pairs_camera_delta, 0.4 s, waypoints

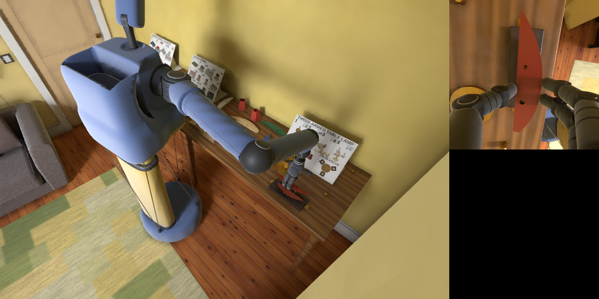R 392 192 1384, -2 70 71, -69 51 -52, 39, tips 0 -24 177, 15 38 178, -15 38 178. Base. Camera 2082, 0 -68 -74

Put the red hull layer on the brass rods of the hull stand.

position x=-1 y=+9 z=+8 rotation rx=-0.1 ry=-0.1 rz=+0.1 grip=-6 thumb thumb_x=+0 thumb_y=+3 thumb_z=+0 index index_x=+0 index_y=-3 index_z=+0 middle middle_x=+0 middle_y=-1 middle_z=+0 | base forward=+0 left=+0 turn_left=+0.0
